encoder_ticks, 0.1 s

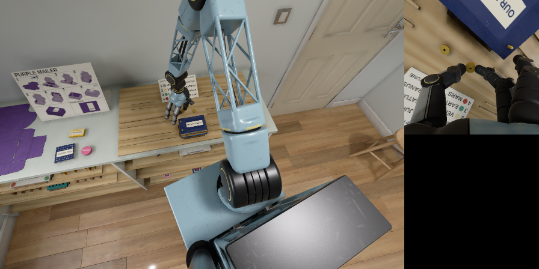R joints 13 47 15 115 -30 22 -86, 645 -5 68, 1 0 -100, -37 93 0, 18, tips 0 -25 176, 30 97 175, 0 17 178, -30 98 175. Torso joints 646. Camera -1 174 939, 44 -21 -87, -44 -90 0
2195,2581,2220,3352,1703,2299,1075,18,0,-25,176,30,97,175,0,17,178,-30,98,175,646

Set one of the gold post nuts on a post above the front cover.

2213,2555,2266,3380,1663,2320,938,4,0,-19,174,30,98,175,0,10,176,-30,97,175,646
